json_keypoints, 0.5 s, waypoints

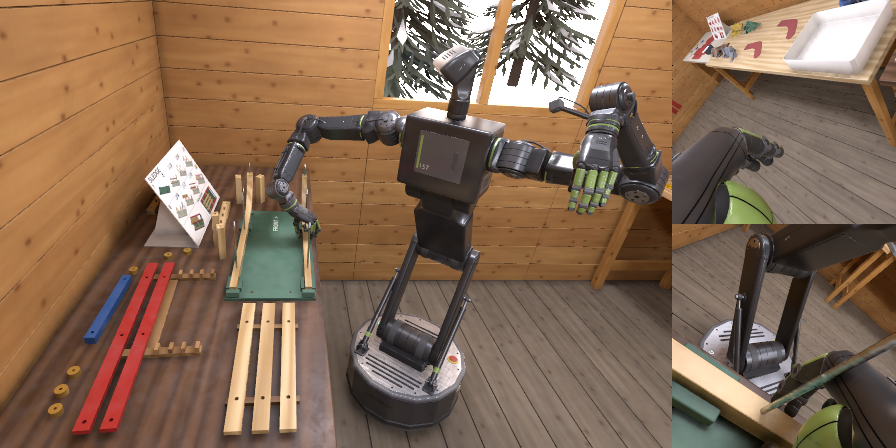R 265 -400 34, 0 1 -100, -63 77 1, 30, tips 15 25 124, 24 70 125, 6 70 125, -10 41 65, -21 39 59. L 360 399 489, 1 0 -100, -99 -17 -1, 96, tips 15 12 123, 21 -106 124, 4 -106 125, -13 -107 122, -28 -104 102. Base. Camera 1340 408 831, -74 -47 -48, -56 82 7
{"right": {"points": [266.0, -401.2, 153.7, 281.3, -419.4, 33.5, 249.7, -380.8, 34.0], "thumb": [15.2, 24.6, 124.3], "index": [24.3, 69.5, 125.2], "middle": [6.2, 69.5, 125.2], "ring": [-9.8, 40.8, 65.3], "little": [-21.0, 38.6, 59.4]}, "left": {"points": [358.7, 398.9, 608.8, 302.8, 389.2, 488.2, 417.1, 409.0, 489.4], "thumb": [15.1, 12.0, 123.1], "index": [21.1, -105.7, 124.2], "middle": [4.0, -106.2, 125.3], "ring": [-12.5, -106.9, 121.5], "little": [-28.1, -104.4, 102.2]}, "base": [0.0, 0.0, 0.000]}

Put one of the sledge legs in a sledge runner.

{"right": {"points": [280.2, -389.4, 338.9, 295.1, -408.4, 218.8, 263.8, -369.5, 219.1], "thumb": [15.0, 24.8, 124.3], "index": [24.2, 70.2, 125.2], "middle": [6.1, 69.6, 125.2], "ring": [-9.8, 39.8, 65.8], "little": [-20.8, 38.7, 59.5]}, "left": {"points": [358.8, 399.0, 608.8, 302.8, 389.3, 488.2, 417.1, 409.1, 489.4]}, "base": [0.2, 0.0, 0.000]}
